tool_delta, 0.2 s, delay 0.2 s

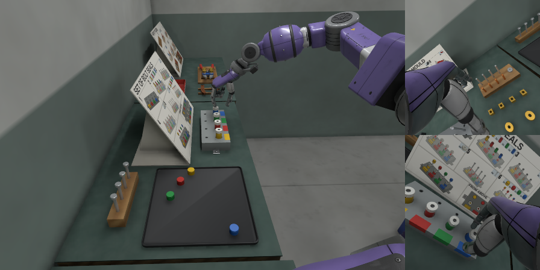R 72 427 902, 0 100 0, -100 0 -2, 19, tips 15 24 124, 15 72 126, 6 43 74, -10 40 66. L 98 284 89, 0 100 0, 100 0 1, 96, tips 15 12 123, 21 -106 124, 4 -106 125, -13 -107 122. Base. Camera 516, -1 54 84, 100 1 0

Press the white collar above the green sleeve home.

R542500508500500500499t500500500i500498499m500500499r500500499 L500500500 B500500500
